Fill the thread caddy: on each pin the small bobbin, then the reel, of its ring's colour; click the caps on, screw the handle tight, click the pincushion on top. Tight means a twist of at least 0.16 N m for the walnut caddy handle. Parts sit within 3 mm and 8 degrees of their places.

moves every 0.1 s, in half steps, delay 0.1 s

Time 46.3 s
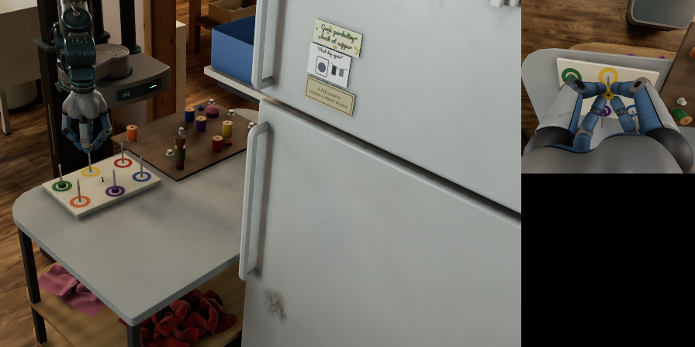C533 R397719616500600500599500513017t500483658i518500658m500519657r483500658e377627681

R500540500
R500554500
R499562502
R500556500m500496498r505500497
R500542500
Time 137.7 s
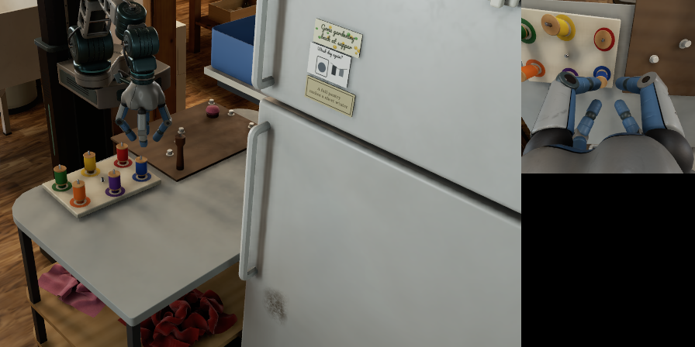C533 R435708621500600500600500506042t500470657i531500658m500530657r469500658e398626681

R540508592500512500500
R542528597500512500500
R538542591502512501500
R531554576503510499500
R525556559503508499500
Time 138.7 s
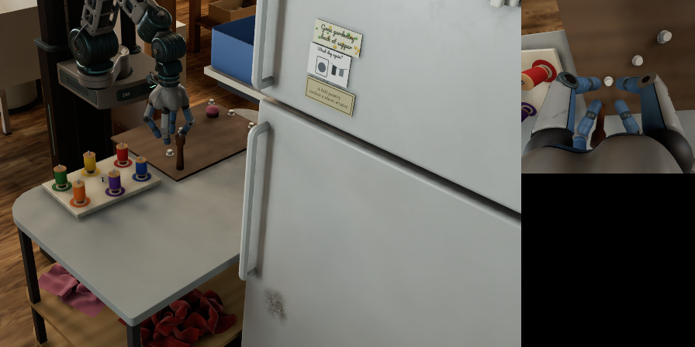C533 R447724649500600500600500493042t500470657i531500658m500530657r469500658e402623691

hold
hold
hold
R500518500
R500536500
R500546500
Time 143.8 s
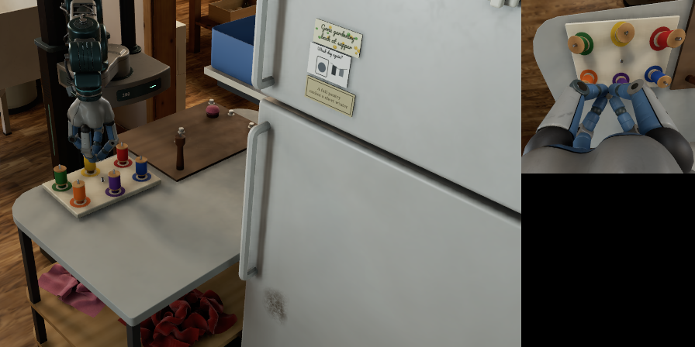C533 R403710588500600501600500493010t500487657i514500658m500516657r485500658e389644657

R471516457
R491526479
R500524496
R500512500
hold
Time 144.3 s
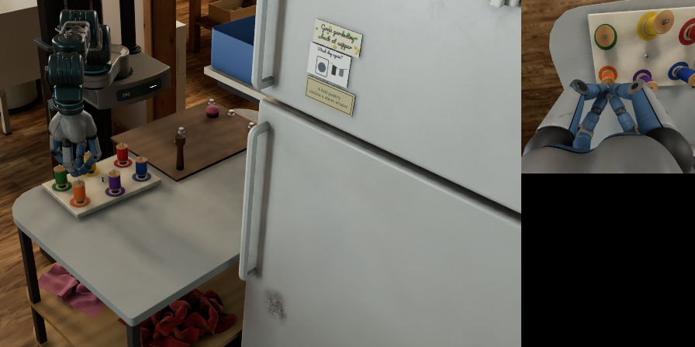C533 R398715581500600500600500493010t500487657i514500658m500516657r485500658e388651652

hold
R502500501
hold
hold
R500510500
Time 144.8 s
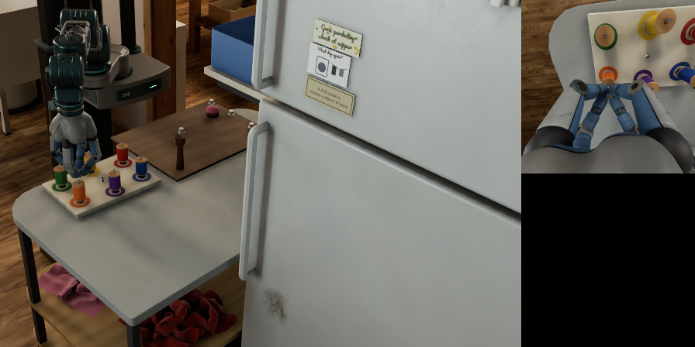C533 R398715581500600500600500493010t500487657i514500658m500516657r485500658e389651652

R497518501
R497522501
R499520502
R500520500
R500520500
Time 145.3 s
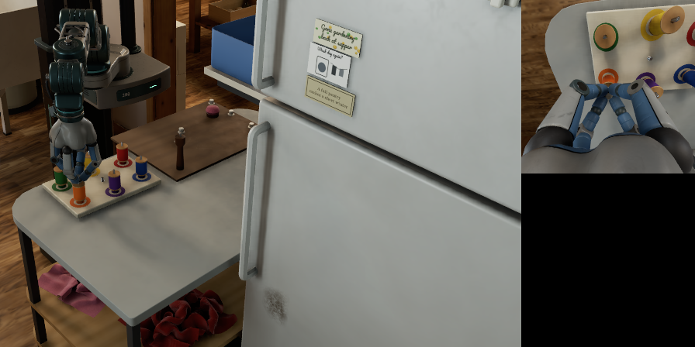C533 R398720581500600500600500493010t500487657i514500658m500516657r485500658e388651652

R500520500i489501494m500488494r512501494
R502522501i489501494m500489494r511501494
Ri489501495r511501495
Ri489501495r511501495
Ri489501495r511501495
Ri489501495r511501495
Ri489501495r511501495
R502514501t500504498i491501496m500492496r509501496
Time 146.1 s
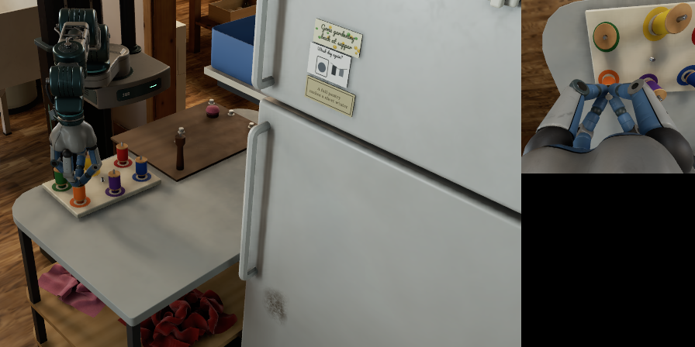C533 R398721581500600499600500493010t500487657i514500657m500516656r486500657e388651652

R502508501t500502499i493501497m500494497r507501497
R503504499t500501500i494501498m500495498r506501498
R503502499i496501498m500496499r505501498
R500500500i496501498r504501498
R500500500i496501498m500497499r504501498
R502498501i496501499r503501499
R502494501t500501500i497501499m500497499r503501499
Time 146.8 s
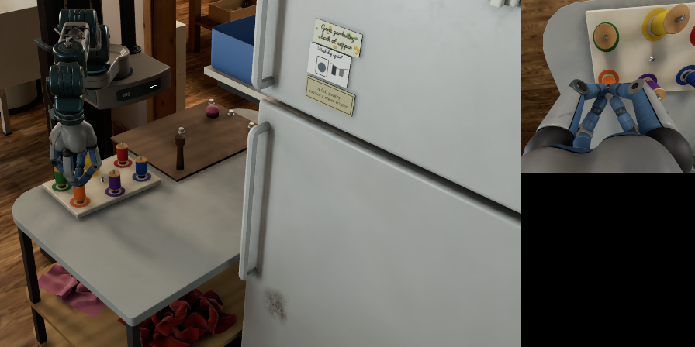C533 R398721581500600500600500493012t500486658i515500658m500517657r485500658e388651652

R502492501i497501499r503501499
R500490500r504501498
R500488500t500502499m500498499
R500486500
R500488500t500502499
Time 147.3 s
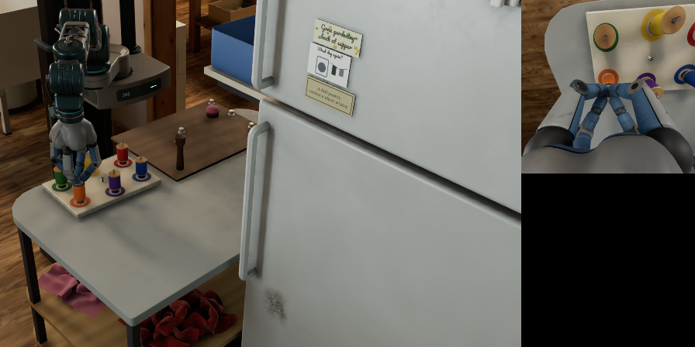C533 R398719581500600500600500493010t500487658i513500657m500515657r487500657e388650653

R500488500r501500500
R500490500t500505500i496500500m500497501r503500501
hold
Rt500505500i496500501m500497501r504500501
Rt500506499i494500500m500495500r506500500
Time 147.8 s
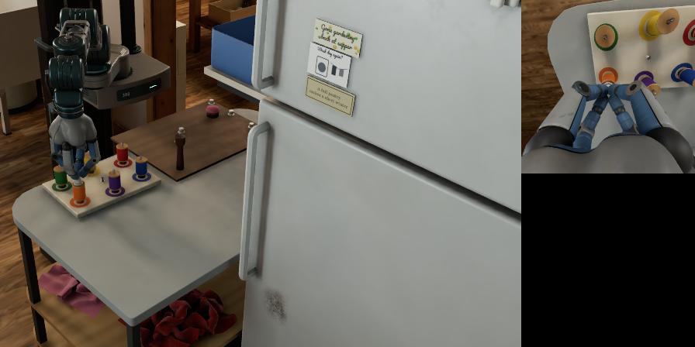C533 R398716581500600500600500493006t500489659i512500658m500514658r488500658e388650653

Ri494500499m500494500r506500499
R500498500t500497498i503500498m500501499r497500498
R502484505t500485500i512500498m500510499r488500498
R510468514t500487499i511500498
R525466542t500493498m500508499
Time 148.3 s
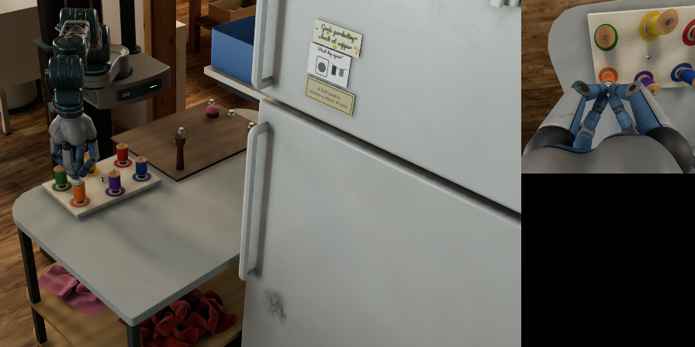C533 R398714581500600500600500493018t500481659i517500658m500517658r483500658e389648654

R541478567t500499499e500434556
R552492588500498500500t500501499r499500500e500430568
R556502594e503438570
R559508597502498501500e507448567
R559510597
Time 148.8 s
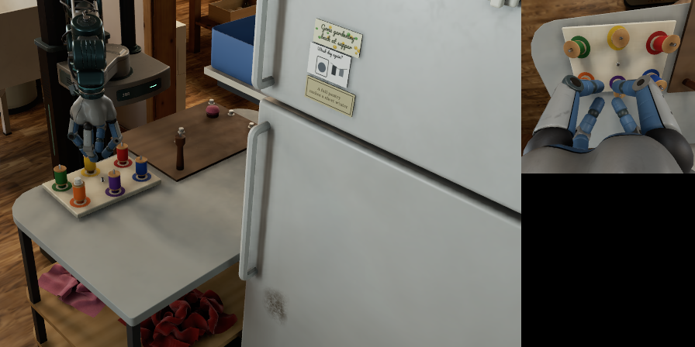C533 R410711601500600499600500494026t500478657i522500657m500523657r477500658e389631671

R557510597503498499500
R559510597
R559510597503498499500
R559510597
R557510597502498501500
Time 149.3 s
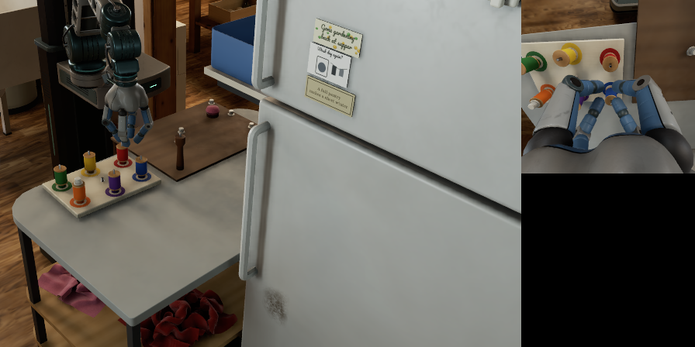C533 R426714627500600499600500495026t500478657i522500657m500523657r477500658e392623687

R558510595
R560512596503498499500
R559512597501496498500
R557510597
R556510594
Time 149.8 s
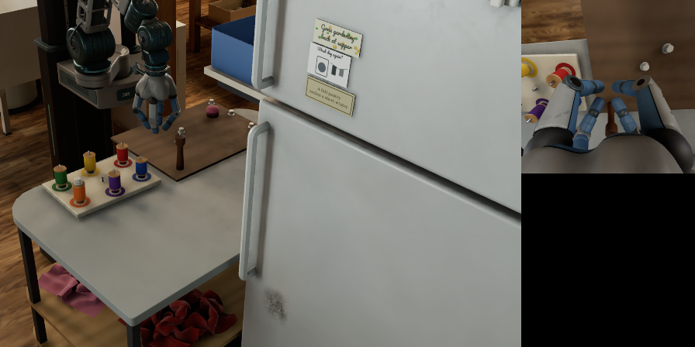C533 R440717650500600499600500497026t500478657i522500657m500523657r477500658e394620696

R547516578
R536524557502498501500
R518530531
R507530511
R499520502
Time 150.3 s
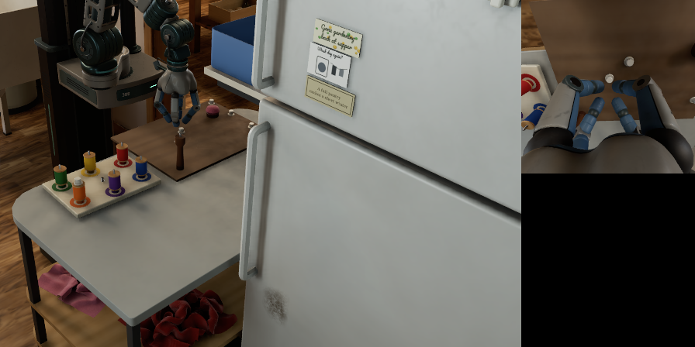C533 R451723668500600499600500498026t500478657i522500657m500523657r477500658e400619700

R500508500
hold
hold
R500518500
R502538501
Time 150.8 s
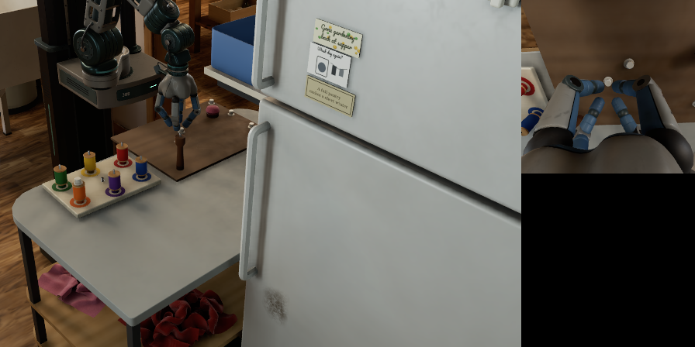C533 R451725668500600500600500498026t500478657i522500657m500523657r477500658e401620700

R500548500e518514481
R500544500
R497534501
R502524501
R500514500
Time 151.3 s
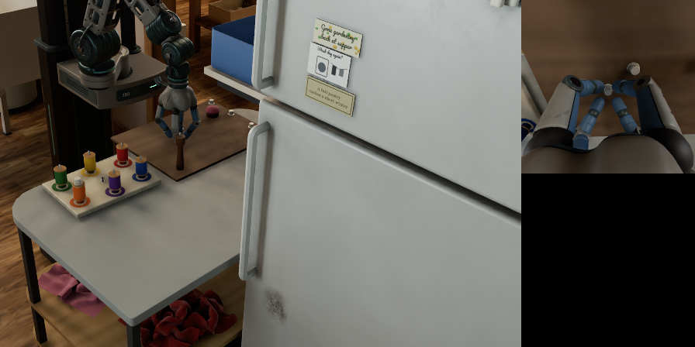C533 R451736668500600500600500498026t500478657i522500657m500523657r477500658e406622696

R498504499
hold
hold
Rt500504500i495500500m500496500r505500500
hold
Rt500505500i495500500m500496500r505500500
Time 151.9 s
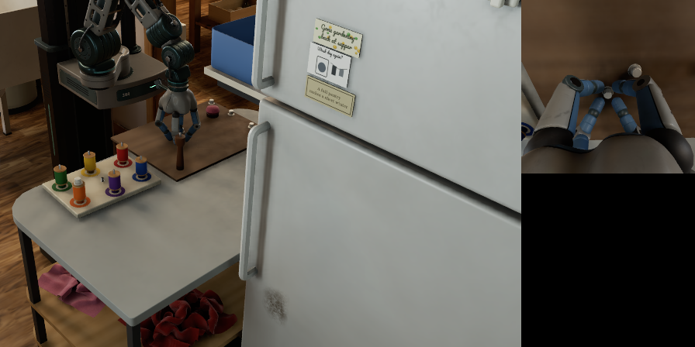C533 R451737668500600500600500498022t500480657i520500658m500521657r479500658e406623696

Rt500505500i495500500m500496500r506500500
Rt500505500i495500500m500496500r505500500
Rt500505500i495500500m500496500r506500500
Rt500499500i500500499m500498500r501500499
Rt500503498i494500497m500496498r506500497
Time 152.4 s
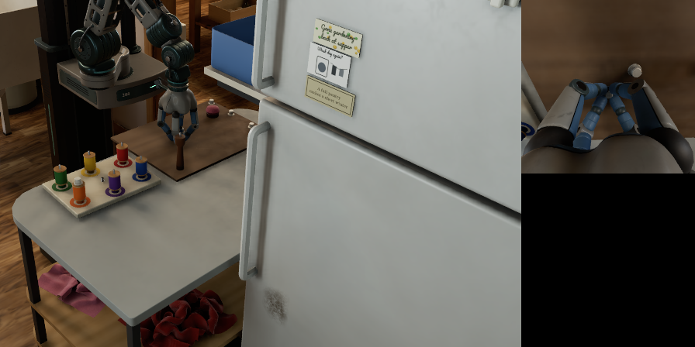C533 R451737668500600500600500498013t500485658i516500658m500517658r485500659e406622696

Rt500506496i489500494m500491495r511500494
Rt500507496i488500494m500490494r512500494
hold
hold
hold
Rt500505498
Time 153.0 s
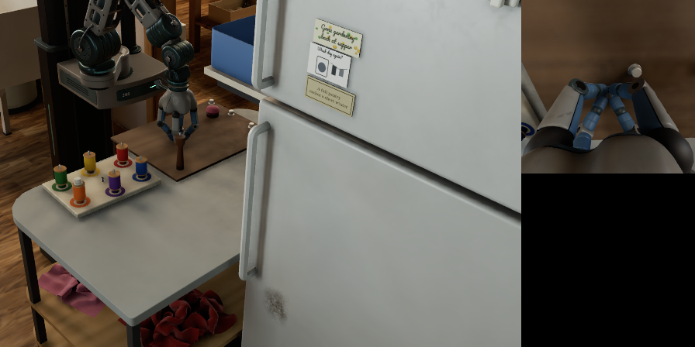C533 R451737668500600500600500498010t500486656i515500657m500516657r486500658e406623696

R499486497
R494460493
R480442480
R458436458
R442442439
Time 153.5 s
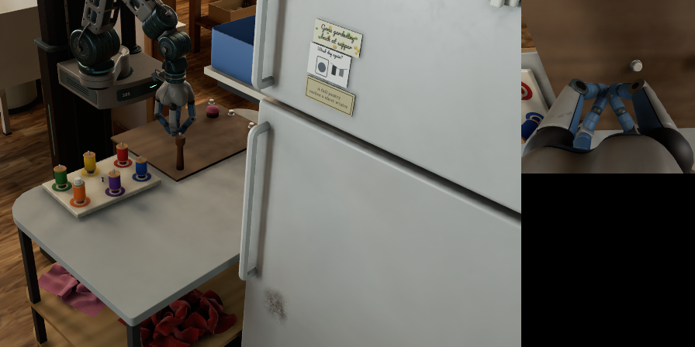C533 R447726663500600500600500498011t500486657i515500657m500516657r486500658e398620698

R431452429
R427460423
R425466420
R424472420
R422476419
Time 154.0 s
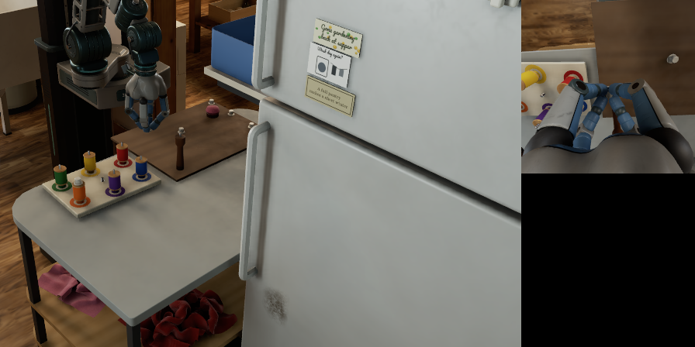C533 R428716643500600500600500499011t500486657i515500657m500516657r486500658e387620695

R422480419
R422484419
R422486419
R422488419
R422490419
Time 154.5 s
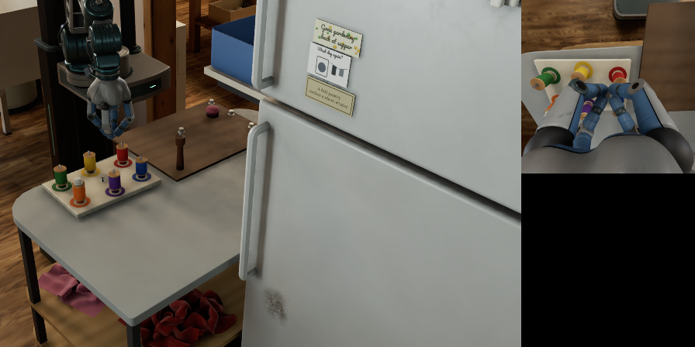C533 R407711622500600500600500499011t500486657i515500657m500516657r486500658e382623686

R422492419
R424494420
R427496423
R436502433
R448508446
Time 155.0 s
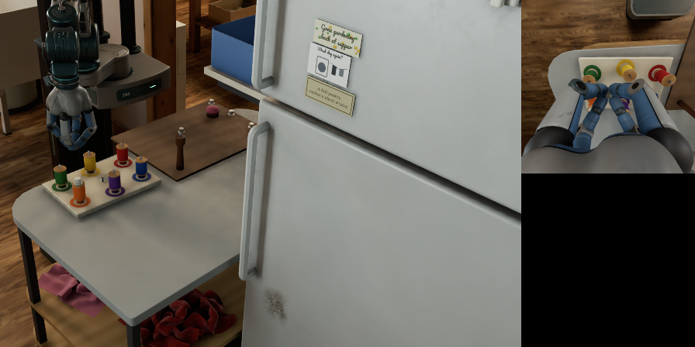C533 R387710602500600501600500499011t500486657i515500657m500516657r486500658e377631671

R467518464
R485526484
R498524495m500491496r512500493
hold
R502502501
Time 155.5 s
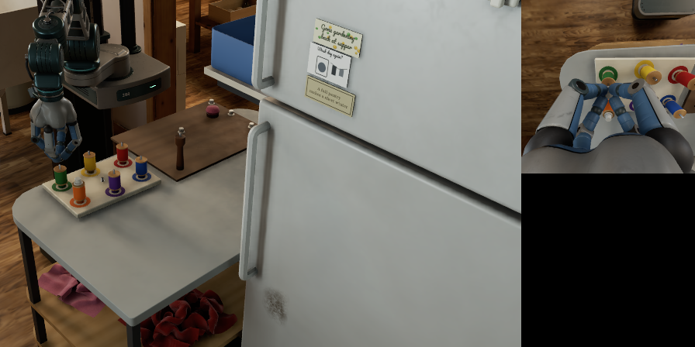C533 R383715597500600500600500498011t500486657i515500657m500516657r486500657e376634667

hold
R500500500
hold
hold
R500508500
R497518501e493506497
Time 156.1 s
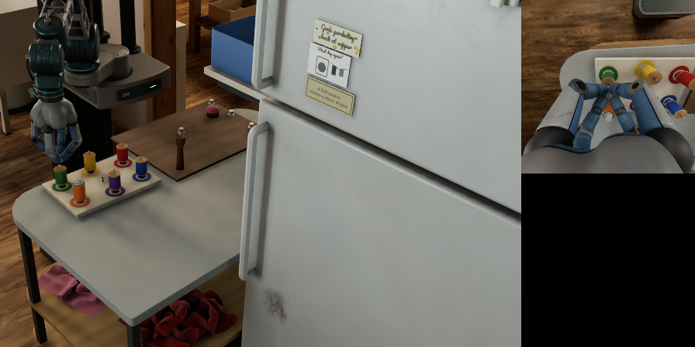C533 R383715597500600500600500498011t500486657i515500657m500516657r486500657e376634667

R497522501e493508495
R498522499e498506495
R502522501e500504496
R502522501e500506496
R498520499
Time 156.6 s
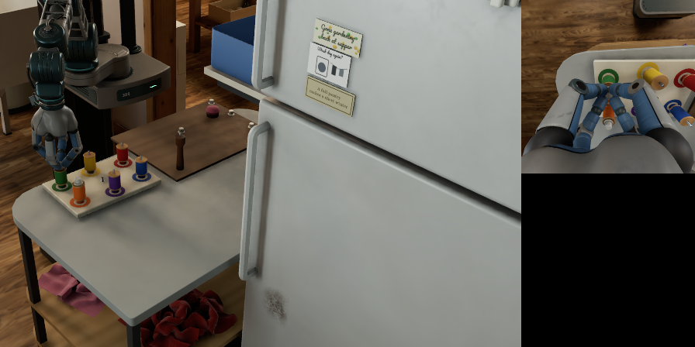C533 R382721597500600500600500498011t500486657i515500657m500516657r486500657e375636666

R500520500i488500494r511500495
R500520500
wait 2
R500512500t500504498i492500496m500493497r508500496
R500504500t500503499i494500497m500495498r506500497
R500502500t500502500i495500498m500496499r505500498
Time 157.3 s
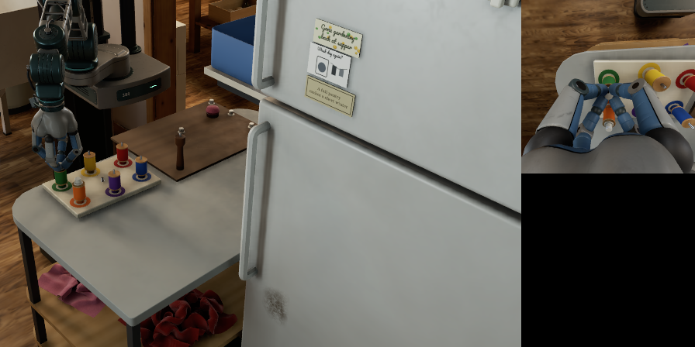C533 R382721597500600499600500498010t500487656i515500657m500516657r486500657e375636666

R500500500t500501500m500497499r504500499
R500498500i496500499m500497499r503500499
R500498500m500498499
R500496500t500501499i497500498
R500494500i497500498
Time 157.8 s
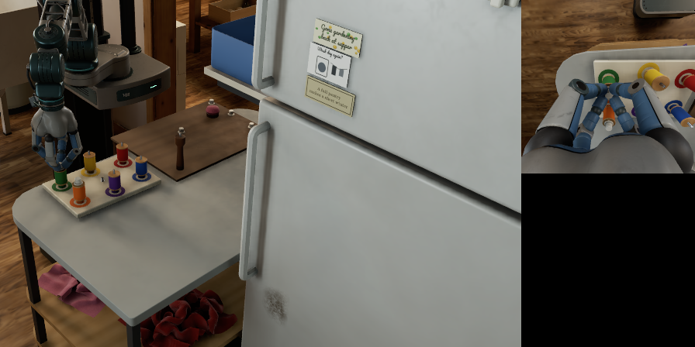C533 R382721597500600500600500498012t500486657i516500658m500517657r485500658e375636666

R501490498m500498499r503500499
R500488500t500501500i497500499
R500486500
R500488500
R500490500
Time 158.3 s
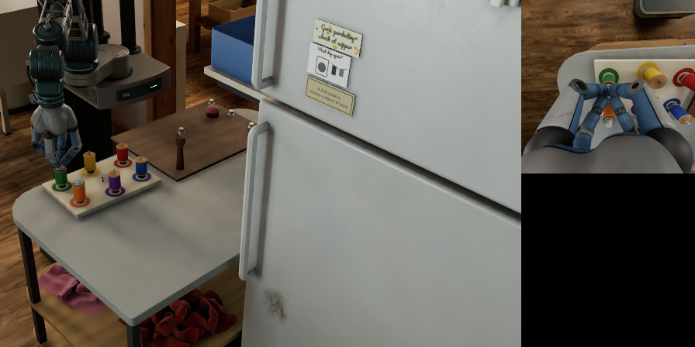C533 R382718597500600500600500498010t500486657i514500657m500515657r487500657e375635667

R500490500t500504501i497500501m500497501r504500501
Ri497500501
Rt500505500i496500501m500497501r505500500
Rt500507499i494500500m500495500r506500499
Ri494500499m500494499
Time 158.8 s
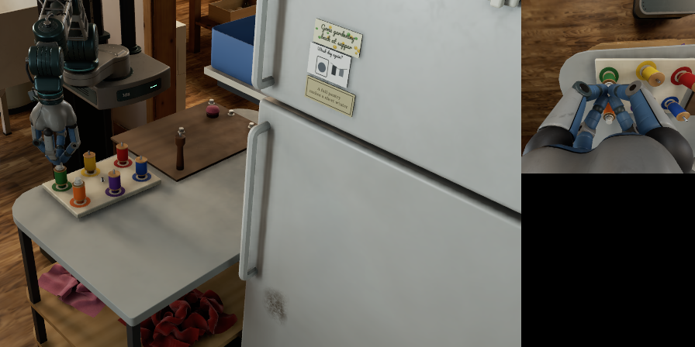C533 R382716597500600500600500498006t500488659i512500659m500513658r489500659e375635667

Rt500506498m500493499
R503490503t500491498i509500498m500507499r491500498
R505474508t500487499i512500498m500510499r488500498
R519466524t500489498m500510498
R540470547t500495499m500506499
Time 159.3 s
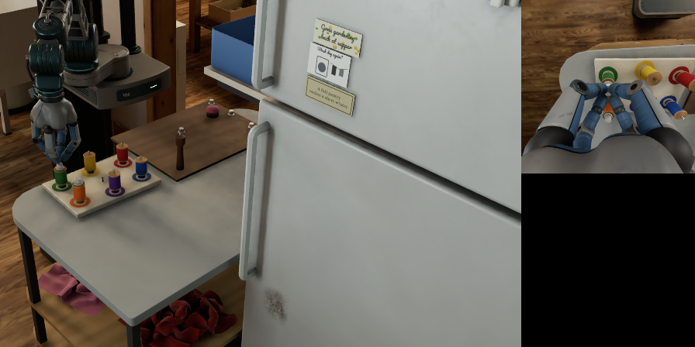C533 R383713598500600500600500498020t500480658i519500658m500519658r482500658e375633669

R557484569
R566496581502498501500
R568506586
R570508586
R570508586
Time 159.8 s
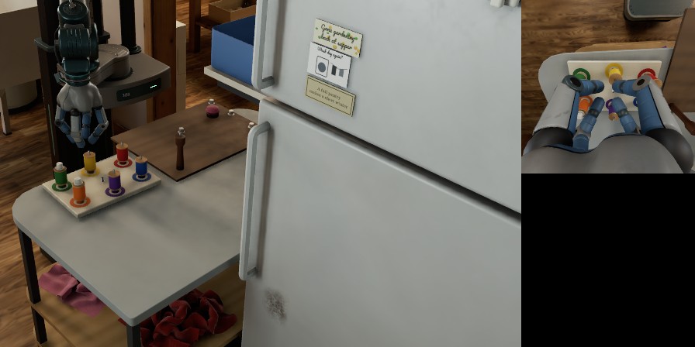C533 R399711617499600500600501499026t500477657i523500658m500523657r477500658e380624685

R570510586501498498500e507480550
R570510586e504484544
R570508586
R570510586502498501500
R570510586
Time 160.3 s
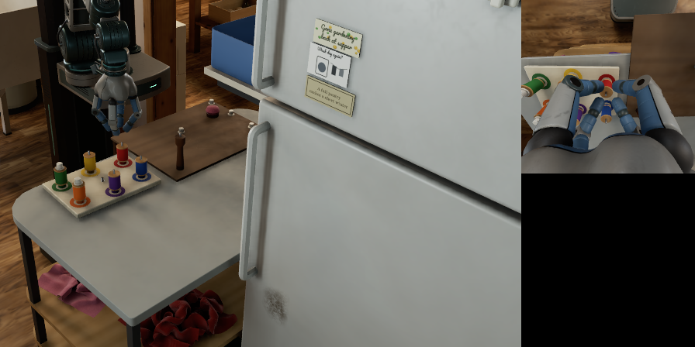C533 R417714640500600499600500500026t500477657i523500658m500523657r477500658e382619697

R570510586
R570510586503498499500
R570510586
R571508585
R571508585501498498500
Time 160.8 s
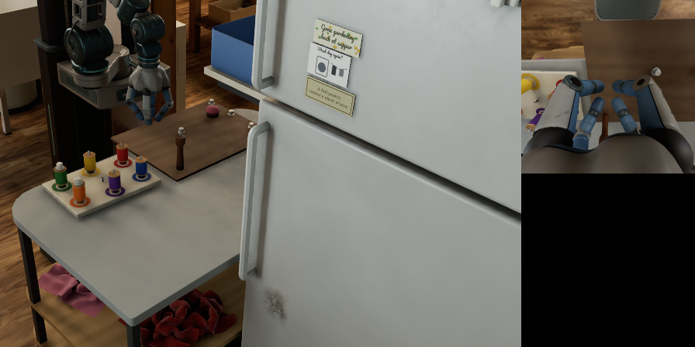C533 R435716663500600500600500501026t500477657i523500658m500523657r477500658e387618704

R569510584
R561514577
R547520561
R530526539502498501500
R513530518
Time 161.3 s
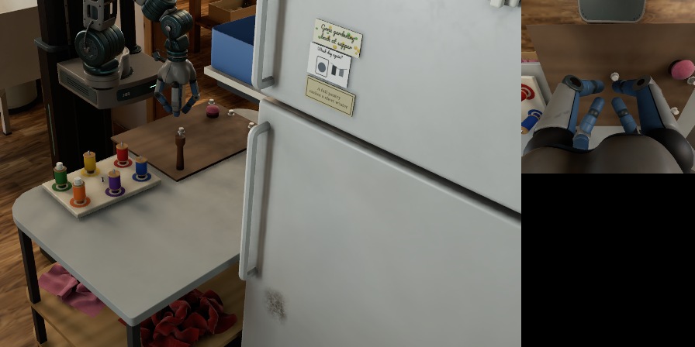C533 R451720682500600500600500502026t500477657i523500658m500523657r477500658e395618706

R505524504
R500514500
hold
hold
hold
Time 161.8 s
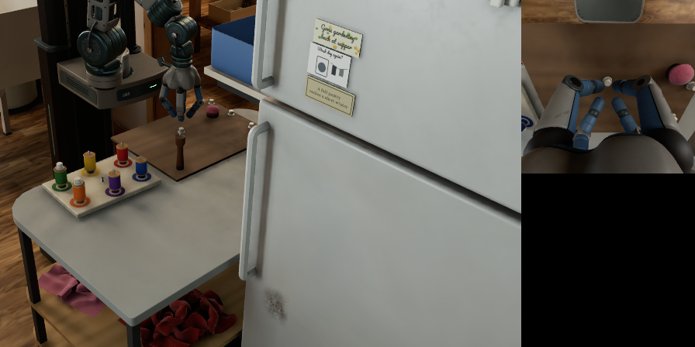C533 R452725683500600500600500503026t500477657i523500658m500523657r477500658e397618706

R500518500
R498538499
R498548499
R500544500
R499534502
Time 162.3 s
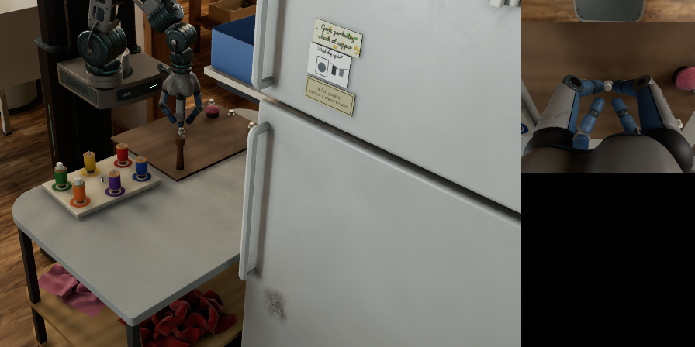C533 R452732683499600500600500503026t500477657i523500658m500523657r477500658e403619703

R500524500
R500512500
R500504500
hold
hold
hold
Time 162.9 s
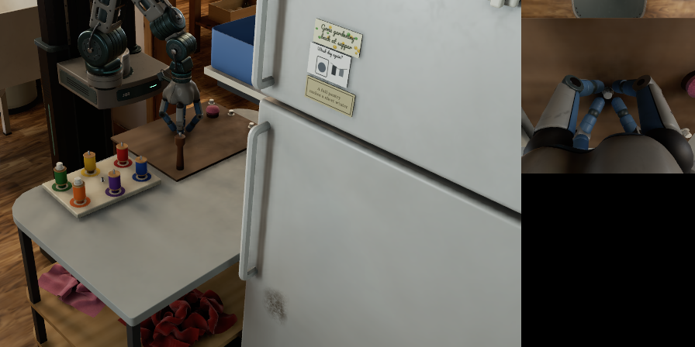C533 R452737683500600500600500503026t500477657i523500658m500523657r477500658e405620702

Rt500505500i495500500m500495500r506500500
hold
Rt500505500i495500500r506500500
Rt500505500i495500500m500495500r506500500
Rt500505500i495500500m500495500r506500500
Rt500505500i494500500m500495500r506500500
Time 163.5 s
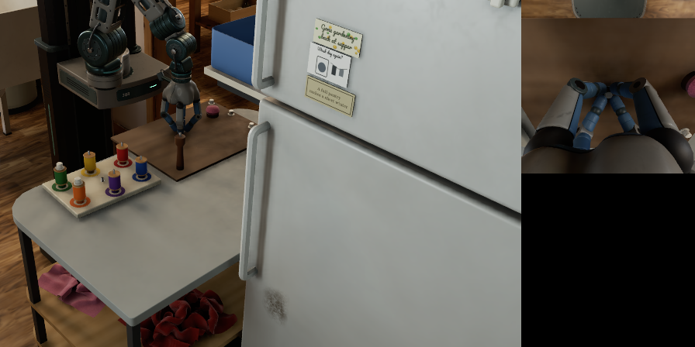C533 R452737683500600500600500503013t500485658i517500658m500516658r485500658e405620702

Rt500502499i496500498m500497499r504500498
Rt500504497i492500495m500493496r508500495
Rt500507495i488500492m500489493r512500492
Ri489500494r512500493
Rt500506497r511500494
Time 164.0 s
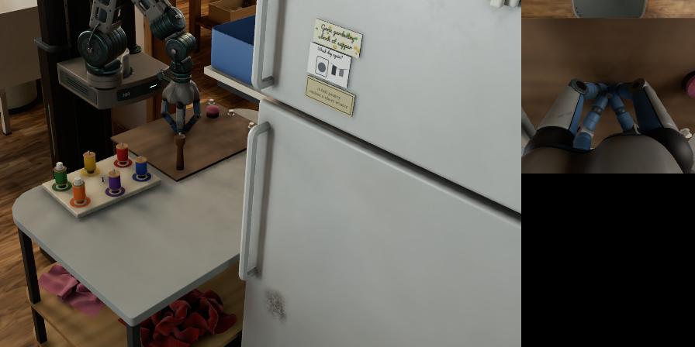C533 R452737683500600500600500503010t500486657i515500657m500515657r486500657e405620702

Rm500490495
hold
hold
R499488497
R497470492
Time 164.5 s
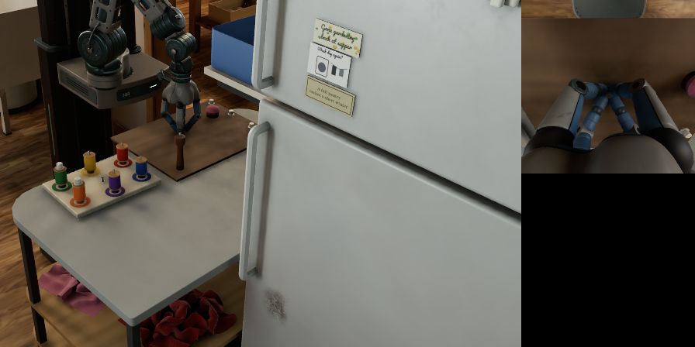C533 R452736683500600500600500503010t500486657i515500657m500515657r487500657e405620703

R489456472
R478454445
R470460420
R465468405e474506473
R463476400
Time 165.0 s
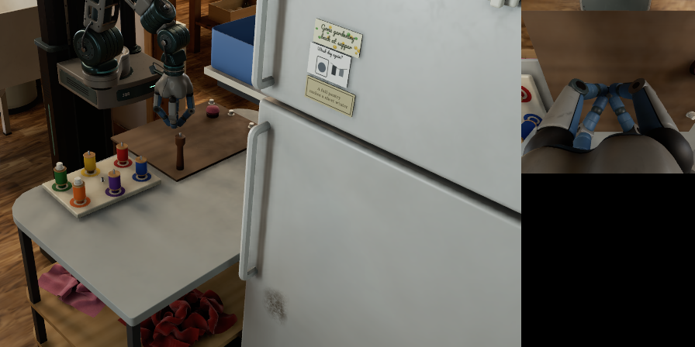C533 R446725668500600500600500503010t500486657i515500657m500515657r487500657e396619700

R461478400
R463478400
R463478400
R461478400
R463478400
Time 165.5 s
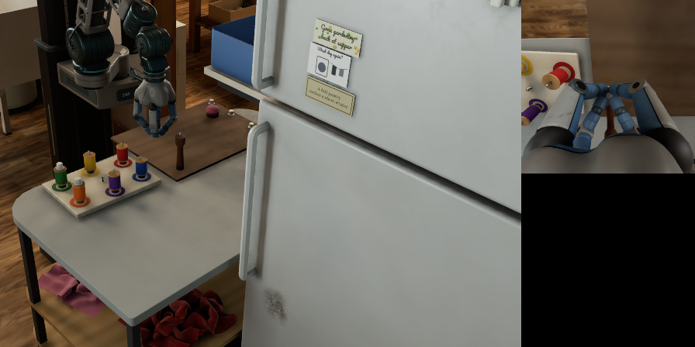C533 R436719641500600501600500503010t500486657i515500657m500515657r487500657e395622690

R463478400
R461478400
R462478402
R462478402
R465478401
